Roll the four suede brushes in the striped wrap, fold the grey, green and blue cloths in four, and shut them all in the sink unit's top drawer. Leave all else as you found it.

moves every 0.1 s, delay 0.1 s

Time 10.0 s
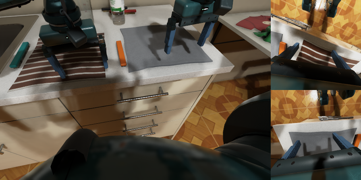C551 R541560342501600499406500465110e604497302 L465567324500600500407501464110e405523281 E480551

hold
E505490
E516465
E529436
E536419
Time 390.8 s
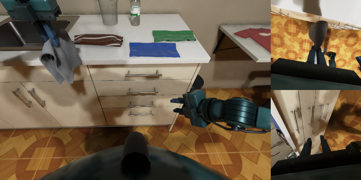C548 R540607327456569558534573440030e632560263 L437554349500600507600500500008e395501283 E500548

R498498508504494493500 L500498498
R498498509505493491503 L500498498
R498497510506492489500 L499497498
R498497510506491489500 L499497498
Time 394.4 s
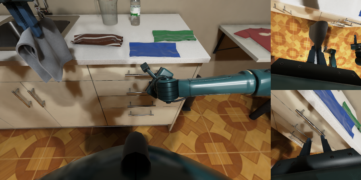C548 R523605363495557582548429551036e596552307 L436541337500600507600500500008e391498275 E500548

R496503507503492485500e486486509 L500496497
R496504507503492485500e486488508 L499497497
R496504507503493486500e487491507 L499497497
R496504506502494487500e488492506 L500497497
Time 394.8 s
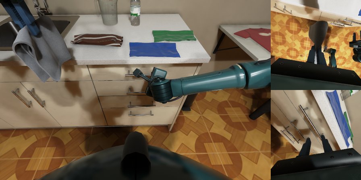C548 R520607366498553585521417552036e590547311 L435539336500600507600500500008e391498274 E500548

R497503505502494488500e487489506 L500497498
R497502505502494489500 L500497498
R498502504501496492500 L500498498
R498502503501497494500
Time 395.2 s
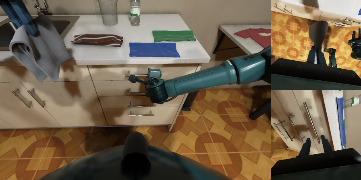C548 R519608368499550586504414550036e585544313 L435539335500600507600500500008e391498273 E500548

L500499499
hold
hold
R500500500500500500500
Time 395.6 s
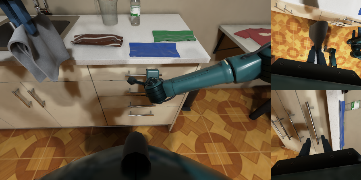C548 R519608369500550587500413550036e584544313 L435538335500600507600500500008e390498273 E500548

hold
hold
hold
hold
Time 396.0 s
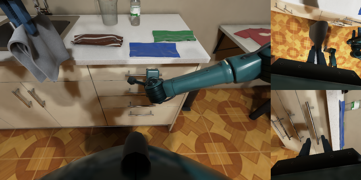C548 R519608369500550587500413550036e584544313 L435538335500600507600500500008e390498273 E500548

hold
hold
hold
hold
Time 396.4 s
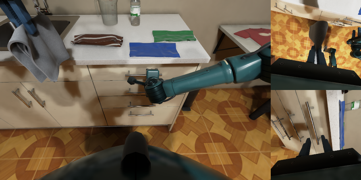C548 R519608369500550587500413550036e584544313 L435538335500600507600500500008e390498273 E500548

R499502504e497498501
R497506508500500500497e494500502
R496509512e490503503
R496510514
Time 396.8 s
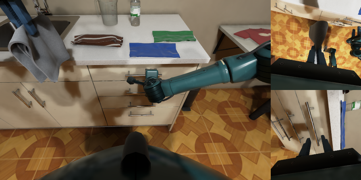C548 R517611373500550587500413550033e582544314 L435538335500600507600500500008e391498273 E500548

R495509515
R495509514
R496509513
R498507512
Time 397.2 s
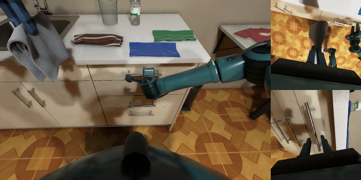C548 R516614379500550587500413550033e578547314 L435538335500600507600500500008e391498273 E500548

R499507511
R499506510
R500506510e494501501
R500506510
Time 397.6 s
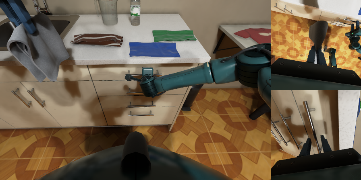C548 R515618384500550587500413550033e575549315 L435538335500600507600500500008e391498273 E500548

R501505510
R501504508
R501503507
R500503505
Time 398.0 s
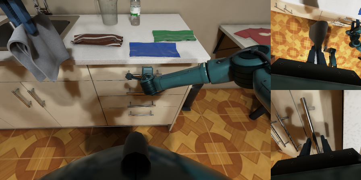C548 R515620387500550587500413550033e573550315 L435538335500600507600500500008e391498273 E500548

hold
hold
hold
R500500501500500500467
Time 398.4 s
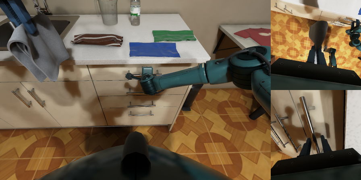C548 R515620388500550587500413550032e573551315 L435538335500600507600500500008e391498273 E500548

hold
R500500500
hold
hold
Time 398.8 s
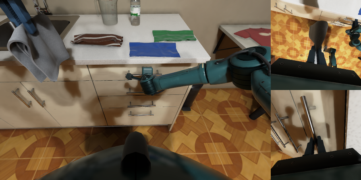C548 R515621388500550586499414550012e573551315 L435538335500600507600500500008e391498273 E500548

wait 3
R500498498
R500498496
R500498493
R500499489e502495500
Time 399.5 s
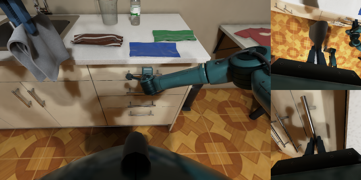C548 R516620387500550587499413550012e573551314 L435538335500600507600500500008e391498272 E500548

R500499487e500493501
R500499484499500501500e504495500
R500500484e503498500
R500500485
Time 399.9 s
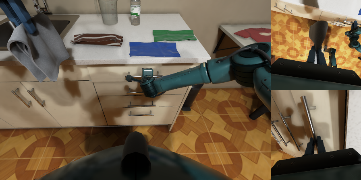C548 R516620383499550586499414550012e574548315 L435538335500600507600500500008e391498273 E500548

R500500487
R500501489
R500501492
R500501493
